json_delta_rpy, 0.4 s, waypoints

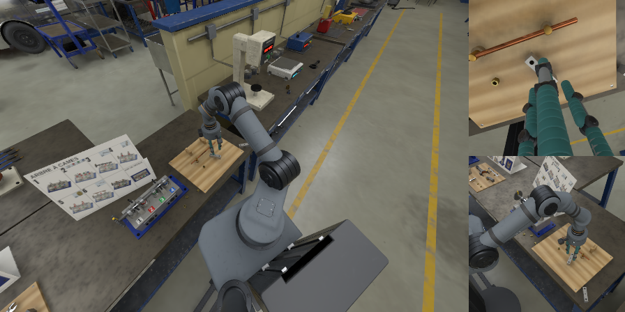R 579 -80 76, -1 0 -100, 71 -71 0, 46. Base. Camera 2 131 847, 49 -30 -81, -52 -85 0

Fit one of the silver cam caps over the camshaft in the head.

{"arm": {"position": {"x": -0.9, "y": 0.2, "z": -39.5}, "rotation": {"roll": 0.0, "pitch": -0.2, "yaw": 0.0}}}
